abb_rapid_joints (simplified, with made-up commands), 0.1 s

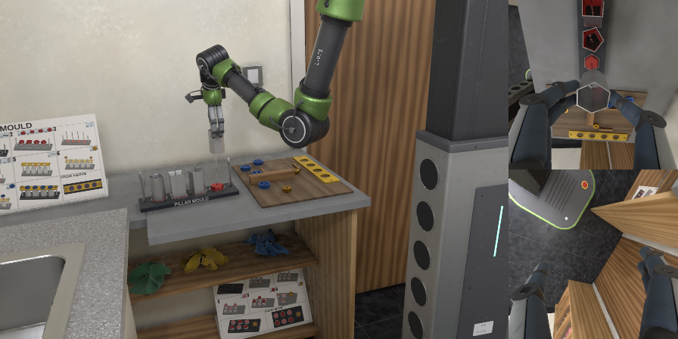R joints -37 -42 129 -4 -109 -2, 179 -159 904, 26 16 -95, 72 62 30, 126, tips 0 -75 146, 12 74 147, -12 74 147. L joints 41 12 112 22 -89 152, 469 502 1075, 0 0 -100, 99 10 0, 38, tips 0 28 145, 12 -28 146, -12 -28 147. Torso joints 757. Base. Camera -814 583 1384, 93 -14 -33, -17 -98 -6
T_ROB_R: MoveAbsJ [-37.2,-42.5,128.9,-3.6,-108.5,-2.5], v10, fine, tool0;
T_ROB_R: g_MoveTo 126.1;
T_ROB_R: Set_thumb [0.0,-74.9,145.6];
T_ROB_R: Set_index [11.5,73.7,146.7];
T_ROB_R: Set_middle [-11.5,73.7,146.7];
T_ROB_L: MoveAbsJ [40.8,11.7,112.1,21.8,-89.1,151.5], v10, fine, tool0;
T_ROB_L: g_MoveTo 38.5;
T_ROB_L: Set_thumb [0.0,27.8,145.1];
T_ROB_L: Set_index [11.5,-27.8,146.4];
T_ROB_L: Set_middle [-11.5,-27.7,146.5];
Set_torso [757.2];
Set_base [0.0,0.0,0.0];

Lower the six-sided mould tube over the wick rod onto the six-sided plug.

T_ROB_R: Set_thumb [0.0,-74.8,145.6];
T_ROB_R: Set_index [11.5,73.6,146.8];
T_ROB_R: Set_middle [-11.5,73.6,146.8];
T_ROB_L: MoveAbsJ [42.1,11.8,112.0,20.8,-88.6,152.9], v150, fine, tool0;
T_ROB_L: g_MoveTo 24.0;
T_ROB_L: Set_thumb [0.0,17.8,142.9];
T_ROB_L: Set_index [11.5,-18.9,144.4];
T_ROB_L: Set_middle [-11.5,-18.8,144.5];
